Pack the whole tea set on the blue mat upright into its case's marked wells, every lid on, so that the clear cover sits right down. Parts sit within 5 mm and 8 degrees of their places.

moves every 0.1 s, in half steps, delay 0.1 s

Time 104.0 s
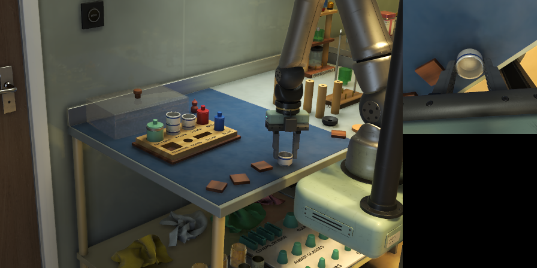C523 R562682640501599490600500510041e578539619

R492472507
R470460520
R450452533
R435454543
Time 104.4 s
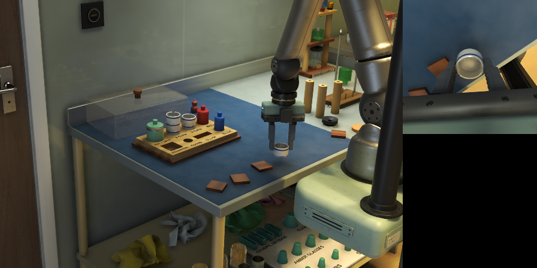C523 R559677642501599490600500510041e580537615

R425462549
R420470553
R419476555
R419478555
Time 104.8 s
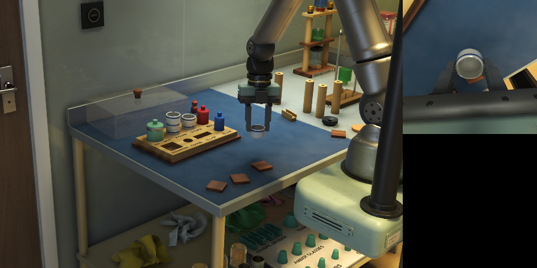C523 R544668653501599489600500510041e576538615

R418480554
R418484554
R417486555
R417488555
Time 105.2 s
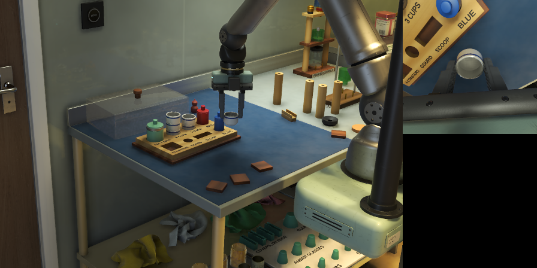C523 R523663667502599489600500510041e568544620

R417490555
R418494554
R420498553
R432504546
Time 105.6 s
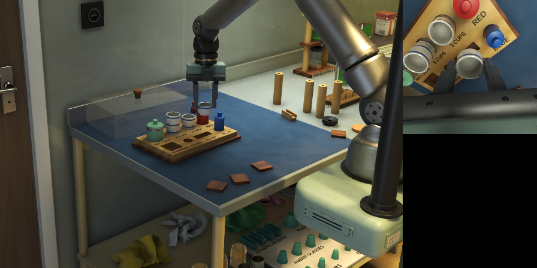C523 R505661680502599489600499510041e557555627

R448510537
R469514521
R488516509
R496510502
